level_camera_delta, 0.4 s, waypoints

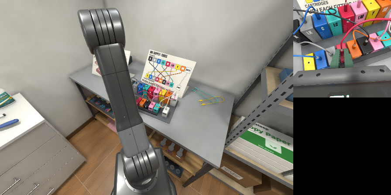R -75 576 592, 46 70 54, 76 0 -65, 10. Base. Head -7 44. Camera 672, 0 70 71, 100 0 0

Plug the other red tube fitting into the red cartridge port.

R508507508500501500490 B500500500
